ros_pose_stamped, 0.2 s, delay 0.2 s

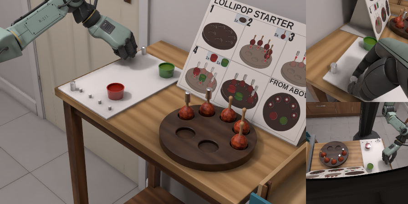R 682 -298 876, 46 -10 -88, -20 -98 0, 5, tips 20 39 149, 21 73 151, 8 52 90, -13 48 80. Camera -548 -942 1602, 76 34 -56, 42 -91 2
pose: {position: {x: 0.6816, y: -0.2982, z: 0.8762}, orientation: {x: 0.966, y: -0.100, z: 0.239, w: 0.025}}
gripper: {position: 0.0045}
thumb: {thumb_x: 0.0199, thumb_y: 0.0387, thumb_z: 0.1492}
index: {index_x: 0.0211, index_y: 0.0725, index_z: 0.1506}
middle: {middle_x: 0.0082, middle_y: 0.0521, middle_z: 0.0897}
ring: {ring_x: -0.0132, ring_y: 0.0484, ring_z: 0.0799}

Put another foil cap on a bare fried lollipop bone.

pose: {position: {x: 0.6830, y: -0.2984, z: 0.8755}, orientation: {x: 0.966, y: -0.100, z: 0.239, w: 0.025}}
gripper: {position: 0.0000}
thumb: {thumb_x: 0.0199, thumb_y: 0.0444, thumb_z: 0.1475}
index: {index_x: 0.0224, index_y: 0.0661, index_z: 0.1490}
middle: {middle_x: 0.0082, middle_y: 0.0512, middle_z: 0.0857}
ring: {ring_x: -0.0132, ring_y: 0.0484, ring_z: 0.0759}
